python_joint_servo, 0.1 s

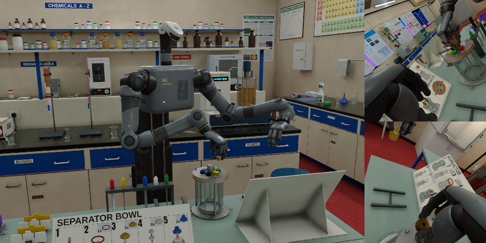R joints 8 17 -54 121 -3 -80 32, 422 36 256, 0 -1 -100, 88 47 0, 8, tips 16 29 123, 25 64 125, 6 44 64, -13 42 57. L joints 7 37 15 93 91 -91 -68, 509 342 282, 12 -33 -94, -31 88 -35, 33, tips 17 -22 123, 26 -71 124, 6 -71 124, -13 -40 67. Torso joints 829. Base. Camera 1495 -996 730, -78 59 -20, 61 79 -2
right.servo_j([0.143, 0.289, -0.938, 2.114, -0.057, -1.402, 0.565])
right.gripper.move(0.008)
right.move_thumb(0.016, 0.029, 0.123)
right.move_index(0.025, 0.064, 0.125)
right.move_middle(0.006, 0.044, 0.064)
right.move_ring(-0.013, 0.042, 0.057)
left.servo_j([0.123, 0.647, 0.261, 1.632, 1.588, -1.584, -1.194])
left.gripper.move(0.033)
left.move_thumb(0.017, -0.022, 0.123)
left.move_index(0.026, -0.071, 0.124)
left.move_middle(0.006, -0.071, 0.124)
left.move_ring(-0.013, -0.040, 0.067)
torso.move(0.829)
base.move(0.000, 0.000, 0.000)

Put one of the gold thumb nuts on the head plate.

right.servo_j([0.122, 0.295, -0.955, 2.077, -0.072, -1.349, 0.575])
right.gripper.move(0.000)
right.move_thumb(0.019, 0.042, 0.120)
right.move_index(0.024, 0.051, 0.121)
right.move_ring(-0.013, 0.041, 0.057)
left.move_index(0.025, -0.071, 0.124)
left.move_ring(-0.013, -0.040, 0.066)
